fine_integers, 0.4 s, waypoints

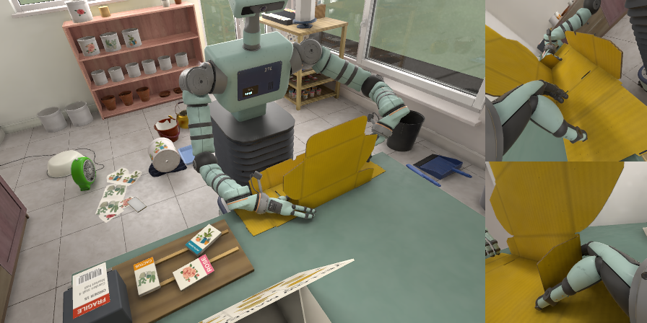R 561 -91 792, -13 85 -51, 96 24 16, 81, tips 21 -13 103, 17 90 104, 4 90 105. L 511 189 815, 2 -7 -100, -18 98 -7, 66, tips 13 0 105, 18 -78 105, 3 -79 105. Base. Camera 1093 -466 1467, -75 28 -60, 41 91 -9
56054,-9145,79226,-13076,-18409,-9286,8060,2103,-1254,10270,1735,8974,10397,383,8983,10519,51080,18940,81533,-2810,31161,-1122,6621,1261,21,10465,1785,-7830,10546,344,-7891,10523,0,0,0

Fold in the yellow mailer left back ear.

56106,-9152,78496,-12977,-18704,-9531,7428,-1117,-137,9976,1834,8757,10503,387,9000,10517,55924,24173,81354,-3096,31225,-1113,6606,1254,-33,10445,1789,-7804,10570,351,-7890,10520,5,-3,-1
